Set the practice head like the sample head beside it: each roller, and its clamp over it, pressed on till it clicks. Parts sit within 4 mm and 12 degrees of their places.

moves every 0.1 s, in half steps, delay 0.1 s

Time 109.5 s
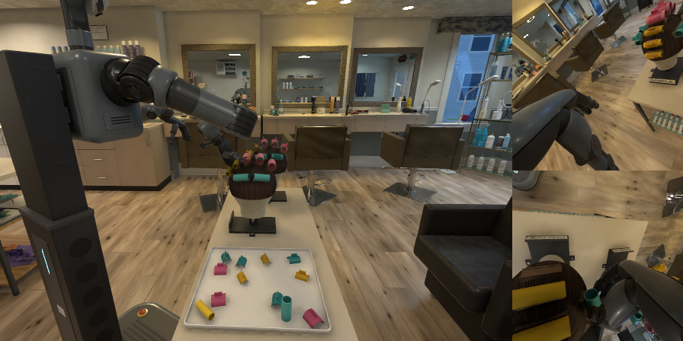C518 R483577513584539462493576565018t516528623i525564625m506561625r486543556e487522443 L400560565500600500449500414096t517513622i529394623m506393625r482393621e301538537

R498498504t500499500i500502500m500503500
R495488519t500499500i500502500m500503500
R491474534500500503500t500496500i500505500m500507500r500499502
R493448533496494508500t500491500i501510500m500512500r500499505 L500500500
R499422521493486513500t500487500i501514500m500516500r500499505
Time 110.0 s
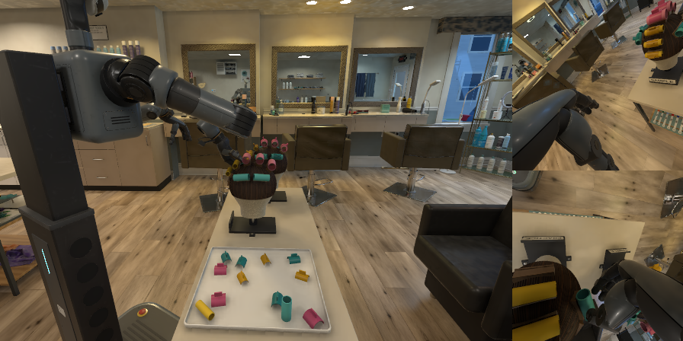C518 R482575518584540463493576565025t516525623i525568625m506566625r486543556e486522446 L400560565500600500449500414096t517513622i529394623m506393625r482393621e301538537

R512406493489484516500t500489500r500499505 L502498499
R523404470486484518500m500507500r500499505
R532416446482484519500r500499505
R535432428479486519500
R536452415476486518500
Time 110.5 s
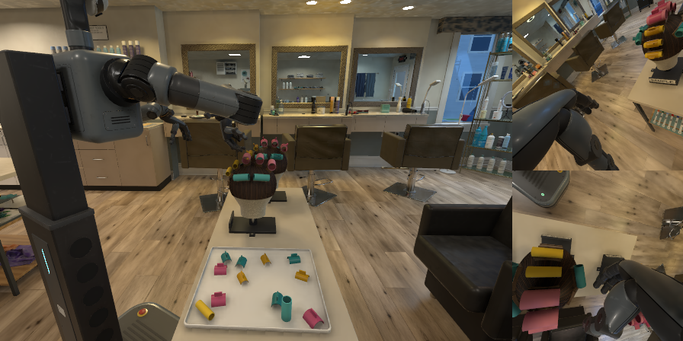C518 R485551514582549470471580553054t516512623i527581625m506582625r487541565e492511440 L401560565500600500449500414096t517513622i529394623m506393625r482393621e301538537

R536468405473486518500
R535484398473488518500 L499500498
R531496396472488519500 L499500498
R528510395471488517500
R525524398469490519500
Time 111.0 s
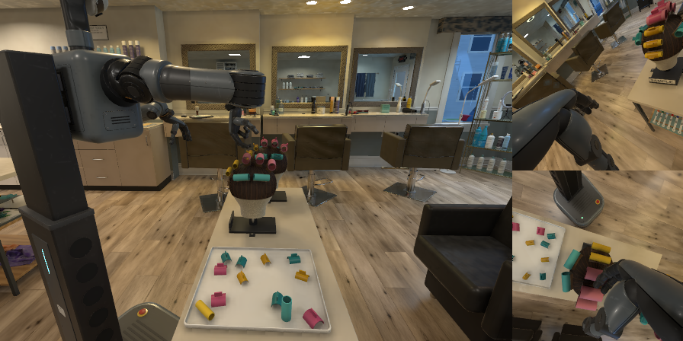C518 R495544489577556469452583528054t516511623i527581625m506582625r487541566e493497417 L401560565500600500449500414096t517513622i529394623m506393625r482393621e301538537

R519538403469490519500
R516548405469488519500
R510556412470488520500
R508562416470490520500
R506566420470490520500
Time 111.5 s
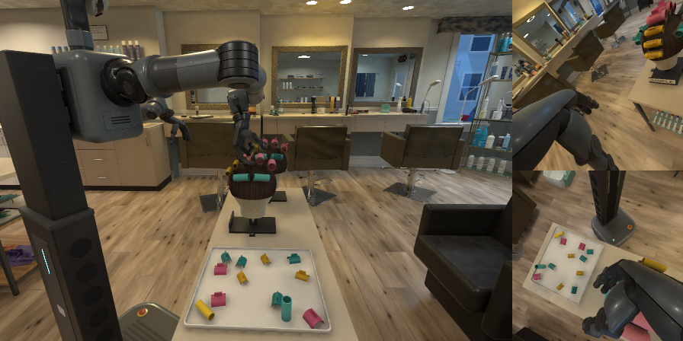C518 R500555462571559461436577498054t516511623i527582625m506582625r487541566e489485402 L400560565500600500449500414096t517513622i529394623m506393625r482393621e301538537

R504568419470488520500
R504566419472488519500
R502566418472488519500
R502566418472488519500
R502566418472488519500
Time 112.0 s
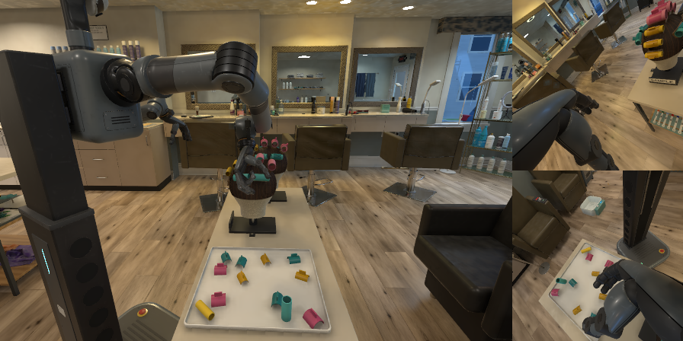C518 R501574439565559452425559470054t516511623i527582625m506582625r487541566e488489399 L401560565500600500449500414096t517513622i529394623m506393625r482393621e301538537

R504564416475486519500
R507562417476486518500
R507564417475484517500
R507564417475484517500
R508564416477482515500
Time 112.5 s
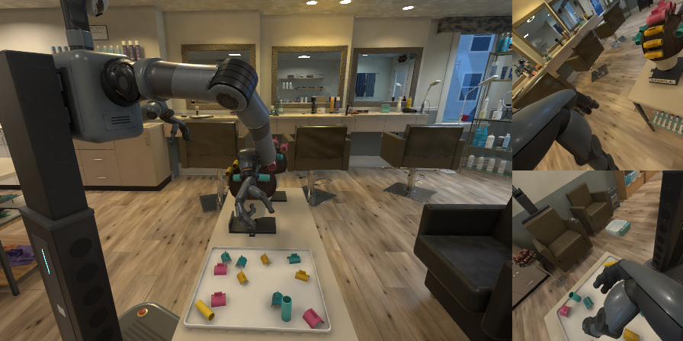C518 R503594413562556445422532446054t516511623i527582625m506582625r487541566e487501397 L401560565500600500449500414096t517513622i529394623m506393625r482393621e301538537

R511564416475480514500
R514564419477480513500
R516566422478480511500
R519566425478478511500
R519562433480478510500
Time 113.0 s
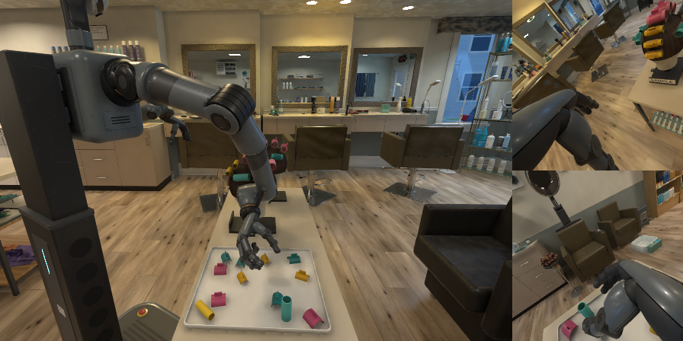C518 R508612390565552444432508427054t516511623i527582625m506582625r487541566e483515397 L401560565500600500449500414096t517513622i529394623m506393625r482393621e301538537

R518552448489486506500
R516538468
R509520486
hold
hold
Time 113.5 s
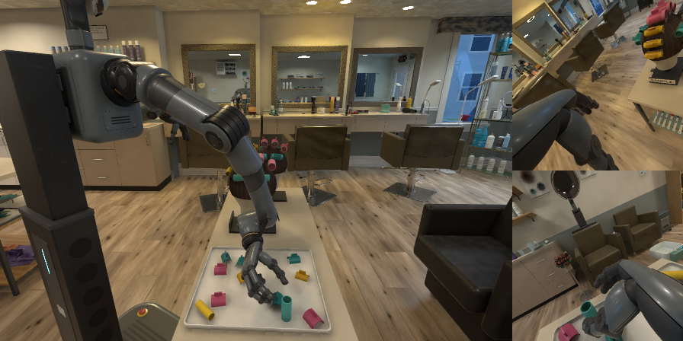C518 R512622379568550446438500422054t516511623i527582625m506582625r487541566e481522399 L401560565500600500449500414096t517513622i529394623m506393625r482393621e301538537

hold
R513516490t500504500i500497500m500497500
R524530482t500506500i500495500m500495500
R524534482m500495500
R516532485t500505500i499495500m500495500
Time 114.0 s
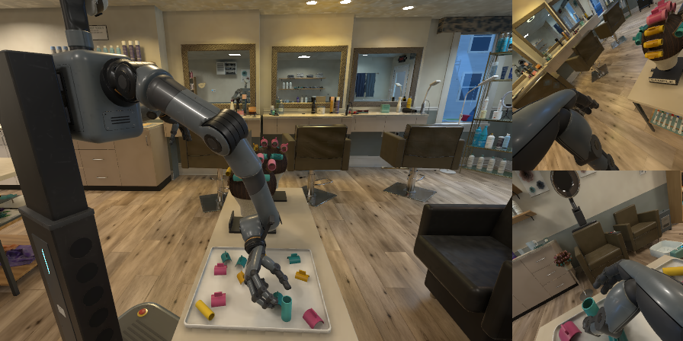C518 R515626378568550446438500422049t516514623i526579625m506579625r487541566e480525400 L400560565500600500449500414096t517513622i529394623m506393625r482393621e301538537

R508522491t500504500i499494500m500495500
R503510498i499494500m500495500
R501504502t500503500i499494500m500495500
R500502500t500503500i499494500m500495500
Rt500504500i499494500m500495500
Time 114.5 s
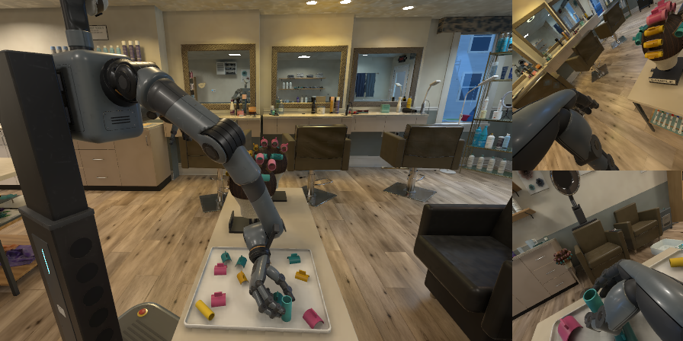C518 R517631376568550446438500422035t516520623i526571625m506572625r487541566e478530402 L400560565500600500449500414096t517513622i529394623m506393625r482393621e301538537

Rt500504500i499494500m500495500
Rt500504500i499494500m500495500
Rt500504500i499494500m500495500
Rt500499500i500498499m500495500
R500496500i500499499m500495500
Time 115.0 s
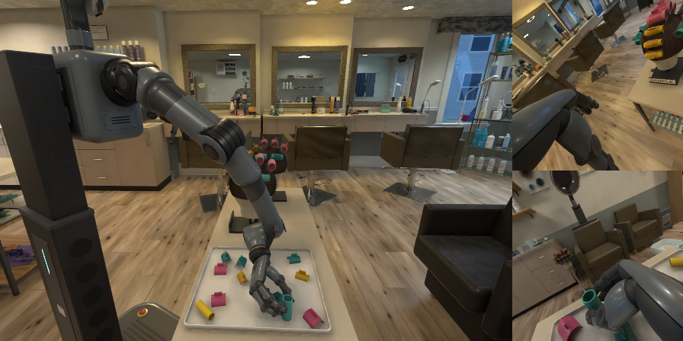C518 R517631376568550446438500422023t516524624i525562626m506563625r487541566e478530402 L400560565500600500449500414096t517513622i529394623m506393625r482393621e301538537

R500478500m500497500
R501458502t502518496i499491497m500495497r500500499
R511444512504506489500t504533489i499483494m500489493r500500497
R522440526509512478500t505542482i498478491m500483490
R534442542512512473500t505540483r500500497
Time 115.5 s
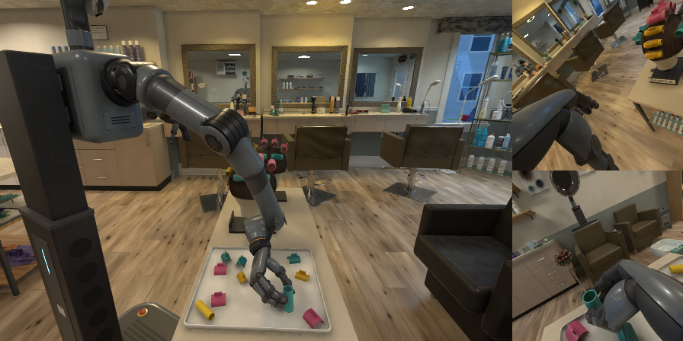C518 R519621377569548446436506423019t516526623i525561625m506560624r487541564e482519398 L400560565500600500449500414096t517513622i529394623m506393625r482393621e301538537

R544450554514512472500i498477491r500500497
R551452564516512468500
R551456570517512467500r500500497
R550456572519510468500
R549454574520506470500t508538483i498477490r500501497
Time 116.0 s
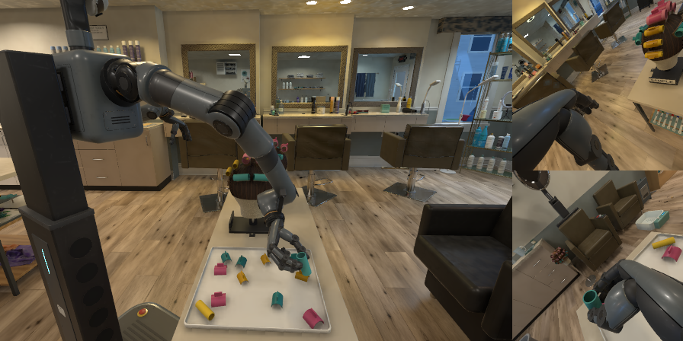C518 R531607394575535444434536434017t514527623i525561625m506560624r487541560e486512401 L401560565500600500449500414096t517513622i529394623m506393625r482393621e301538537

R549452578521506471500
R546454580521506471500
R543454583524506472500t509537484r500501498
R540454585527506472500
R533454586525506473500
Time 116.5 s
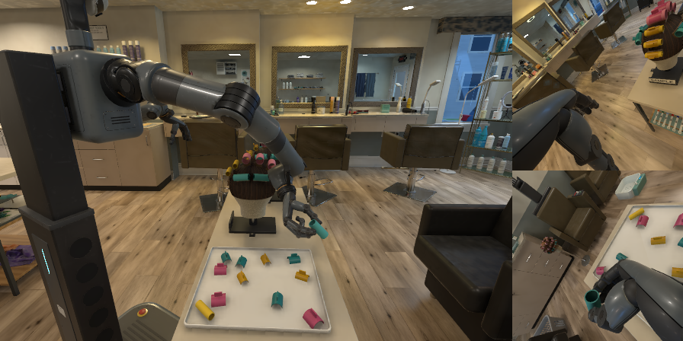C518 R544593417580526445444566450017t514527623i525561625m506560624r487542557e489507406 L401560565500600500449500414096t517513622i529394623m506393625r482393621e301538537

R528454587525506473500
R524454590526506475500
R518454592529508478500
R510456593527510479500
R503456593527512479500
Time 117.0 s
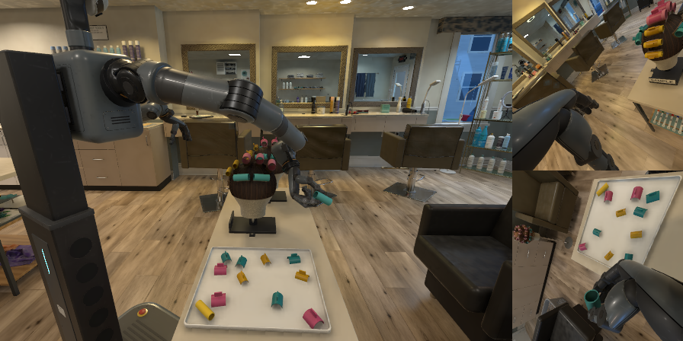C518 R550581439581522446457586471017t514527623i525561625m506560624r486543556e491506411 L401560565500600500449500414096t517513622i529394623m506393625r482393621e301538537

R497456595528514481500t510538484i498476489m500483492
R492458594529516483500
R484460595531516484500
R480462593529518485500
R476462594527520487500
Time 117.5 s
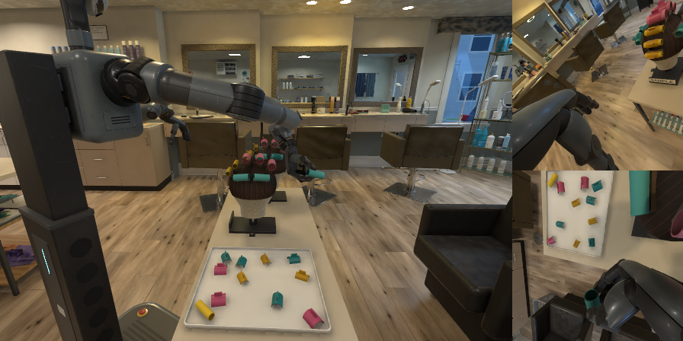C518 R549570465577524441471596502017t517527623i525562625m506559624r486543556e492507420 L401560565500600500449500414096t517513622i529394623m506393625r482393621e301538537

R470464593527522489500
R466468591527522492500
R462472589527524492500
R457476588527526492500e497498555
R450484583525526493500t505538483m500485492e495496556
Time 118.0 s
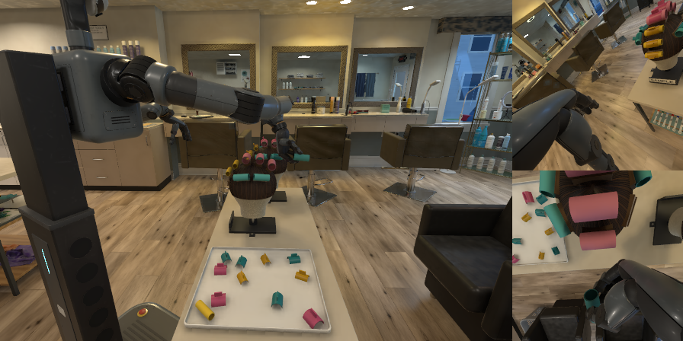C518 R539561491566535433484593533017t518527623i525562625m506559624r486543556e492510435 L401560565500600500449500414096t517513622i529394623m506393625r482393621e301538537

R439498579525526496500e493498550
R431510571524528499500e491502544
R429520559523528500500
R426530551523530500500
R426542539521528501500
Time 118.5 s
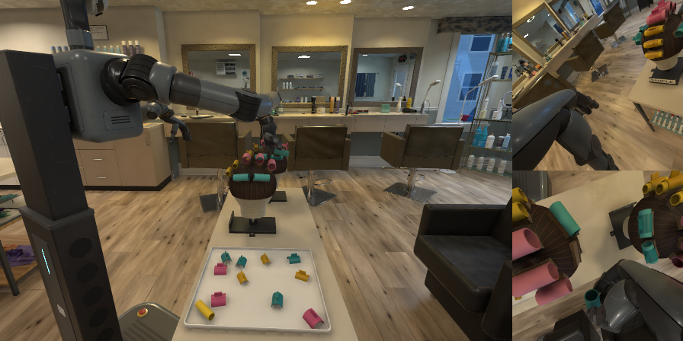C518 R519563512546551427500582557017t516527623i525561625m506559624r486543556e489512450 L400560565500600500449500414096t517513622i529394623m506393625r482393621e301538537

R431548528517526502500
R447546513510516503500
R466540501
R483522498
hold
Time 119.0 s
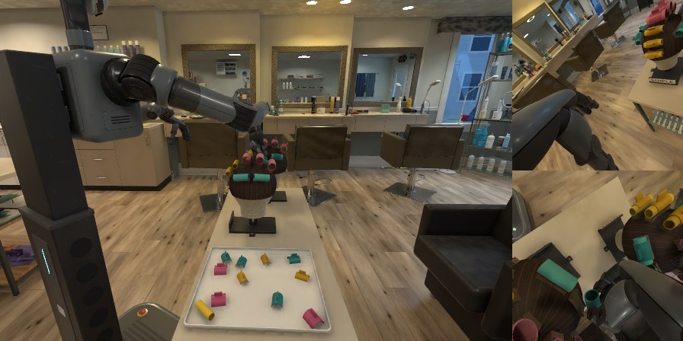C518 R504574517534559427508576565017t516527623i525561625m506559624r486543556e486519451 L400560565500600500449500414096t517513622i529394623m506393625r482393621e301538537

hold
hold
Ri498475488m500485492
R499500498502494496500
R497502500504484489500
R496504495505480486500
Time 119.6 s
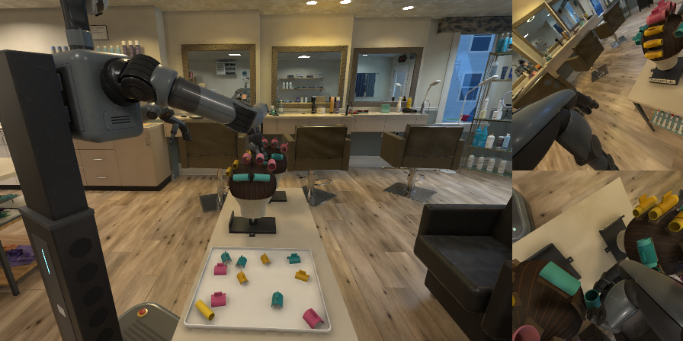C518 R504575517536559428508575565017t516527623i525561625m506559624r486543556e486519450 L401560565500600500449500414096t517513622i529394623m506393625r482393621e301538537

R494506492503484490500
R494508489502492496500
R496506491502498499500
R496506488
R495510484498502501500
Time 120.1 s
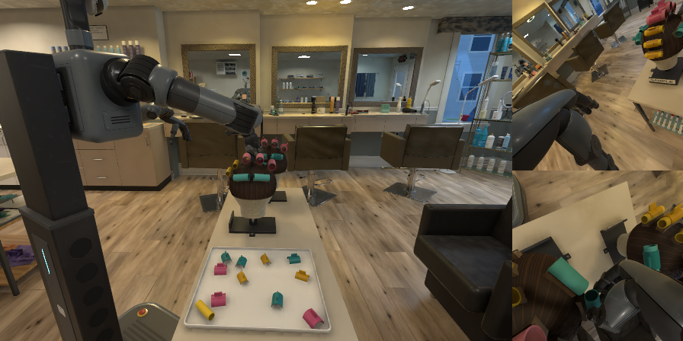C518 R503576515548558434506573568017t516527623i525561625m506559624r486543556e488519445 L400560565500600500449500414096t517513622i529394623m506393625r482393621e301538537

R495510484
R496508485
R497510482496500501500t509537484i498474488
R496512478
R496514475497502502500 L502498496
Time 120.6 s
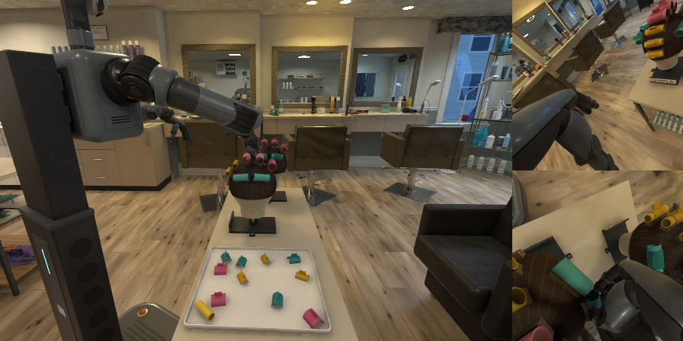C518 R503577514548557434506573568017t514527623i525561625m506560624r486543556e488519444 L400560565500600500449500414096t517513622i529394623m506393625r482393621e301537536

R496514475t507538483i498477490m500483490
R498510481
R500504490500500503500
R502500499
R505496504501500502500
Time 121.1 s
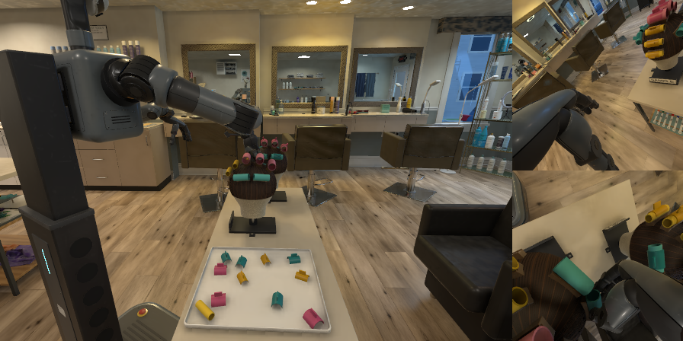C518 R503577514548557434506573568017t513528622i525562625m506561624r486543556e488519444 L401561565500600500449500414096t517513622i529394623m506393625r482393621e301538537

R504496505
R504496505 L498500501
L498500501
R504498505
hold
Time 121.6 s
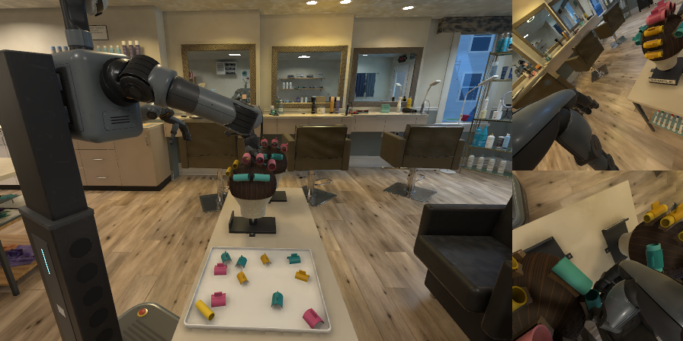C518 R503577514547558433506573568017t514528622i525562625m506560624r486543556e487519445 L401560565500600500448500414096t517513622i529394623m506393625r482393621e301538537

hold
R502498503t503520494i499488496m500491496
R501500502t499500500i500499500m500499500
Rt500499500i500501500m500501500
R504498505t500499500i500501500m500502500
R510488520t500499500i500502500m500503500
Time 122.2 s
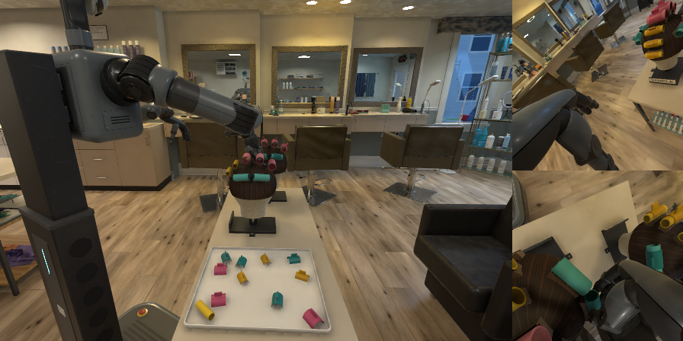C518 R503577515548558434506573568021t514525623i525564626m506561624r486543556e488519445 L400560565500600500449500414096t517513622i529394623m506393625r482393621e301538537

R515478533500498500500t500499500i500503500m500504500
R513466527498486501500t501494500i501510499m500509500r500499504
R510458513496472501500t502494500i501510499m500510500r500498506
R507454500496466501500i501507499r500498508
R506454488492464503500t502499501
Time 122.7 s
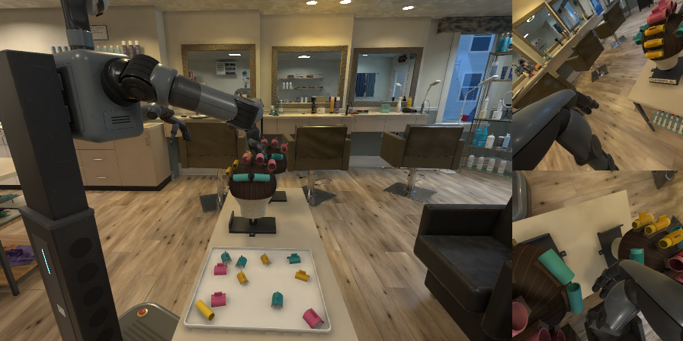C518 R507568521556557440496574567036t515520623i526573625m506571624r487541561e488516448 L400560565500600500449500414096t517513622i529394623m506393625r482393621e301538537

R508452481491464504500r500500504
R507452477490464503500m500501500
R504454469488466504500
R504456462485468507500r500500501
R501462452482468506500
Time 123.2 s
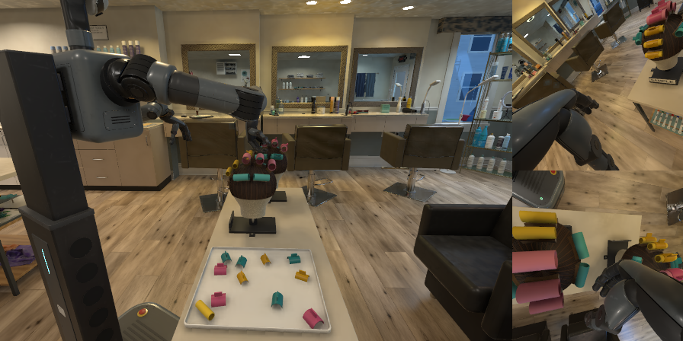C518 R509554513573554458470580552038t516520624i526574624m506574624r487540566e493507438 L400560565500600500449500414096t517513622i529394623m506393625r482393621e301538537

R499468446482468506500
R498474441480470507500
R495480438479472509500
R493484435479472509500
R490490434477474510500
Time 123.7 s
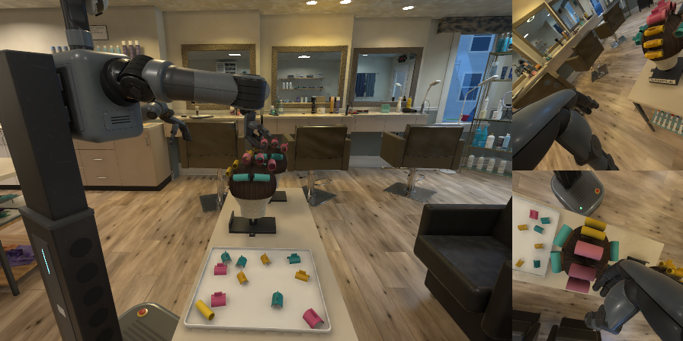C518 R508548499580553471454585527038t516520624i526574624m506574624r487540567e494500426 L401560565500600500449500414096t517513622i529394623m506393625r482393621e301538537

R489496433476474511500
R489500433476474511500
R486506433477476513500
R485512434477478515500
R483516435477476515500
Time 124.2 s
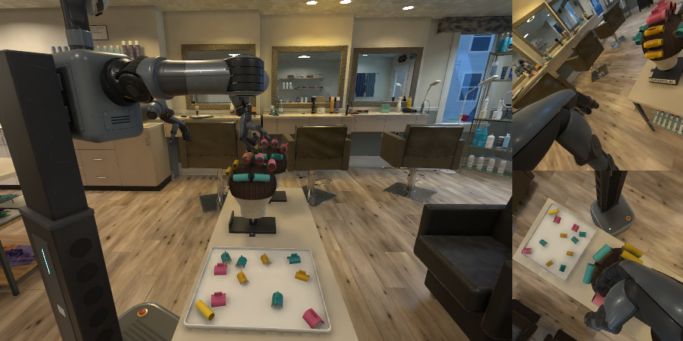C518 R505548479580556480441581492038t516520624i526574624m506574624r487540567e492489411 L400560565500600500449500414096t517513622i529394623m506393625r482393621e301538537

R483520438478476517500
R481526442478476517500
R479530443476476518500
R479534443479476519500
R479538446480476520500
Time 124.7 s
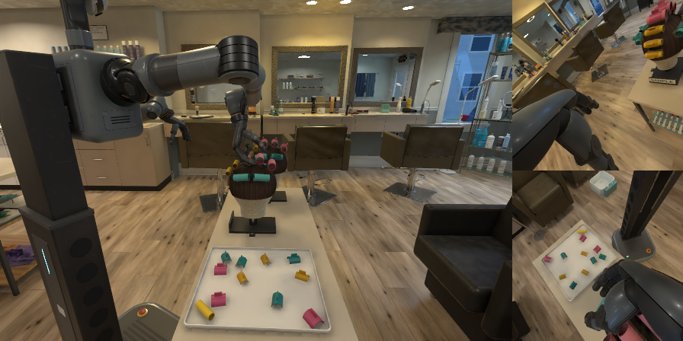C518 R500555464575564486435567464038t516520624i526574624m506574624r487540567e489483404 L400560565500600500449500414096t517513622i529394623m506393625r482393621e301538537

R477540450480476520500
R478542451480476520500
R476546453480476520500
R476546453483476521500
R476546455484476522500
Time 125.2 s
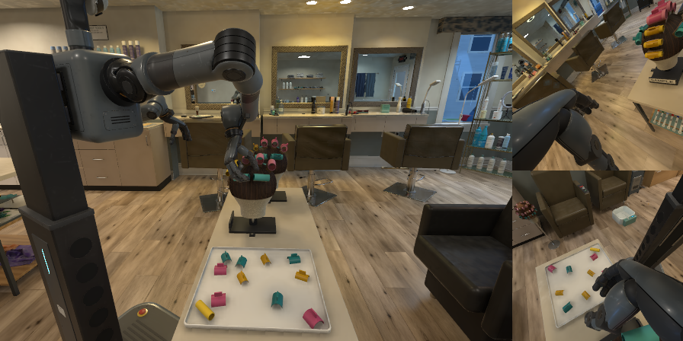C518 R493567450565575489437546437038t516520624i526574624m506574624r487540567e488481400 L400560565500600500449500414096t517513622i529394623m506393625r482393621e301538537

R475546454484474522500
R475546454486474521500
R476548453486474521500
R476548453487474523500
R476546453487474523500
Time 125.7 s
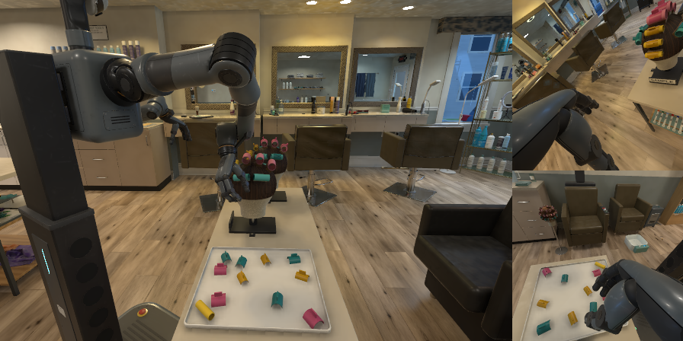C518 R486581437551586492448523418038t516520624i526574624m506574624r487540567e487484398 L400560565500600500449500414096t517513622i529394623m506393625r482393621e301538537

R477548450487474523500
R476548448489474521500
R476546448489472521500
R476546445489472521500
R478546444490472523500
